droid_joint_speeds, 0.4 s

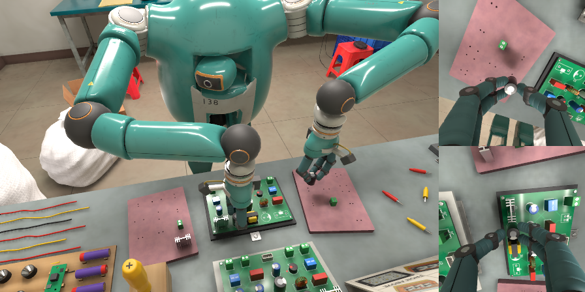R joints 85 35 -67 92 -102 92 75, 471 -42 53, -2 -2 -100, -100 4 2, 19, tips 0 -19 145, 12 17 147, -12 18 147. L joints 95 66 -86 119 -93 74 3, 407 176 74, 0 0 -100, 32 -95 0, 12, tips 0 16 145, 12 -14 146, -12 -13 146. Torso joints 457. Base. Camera 808 -127 594, -73 11 -67, 19 98 -4

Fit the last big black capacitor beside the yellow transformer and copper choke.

[0.05, 0.04, 0.04, 0.04, 0.06, 0.06, -0.03, 0.80, 0.000, 0.000, 0.000, 0.000, 0.005, -0.002, 0.000, 0.004, 0.000, 0.07, -0.28, 0.03, -0.20, 0.03, 0.08, -0.73, 1.00, 0.000, -0.003, -0.002, 0.000, 0.000, 0.000, 0.000, 0.000, 0.000, 0.000, 0.000, 0.000, 0.000]
